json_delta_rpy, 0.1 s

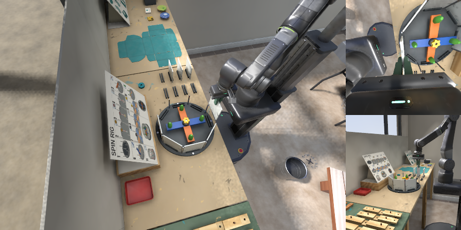R 327 54 229, 0 -1 -100, 100 -8 0, 4. Base. Camera 692 405 917, -17 -45 -88, -95 31 2

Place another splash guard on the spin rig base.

{"arm": {"position": {"x": -0.5, "y": 0.6, "z": -2.0}, "grip": 0.00}}
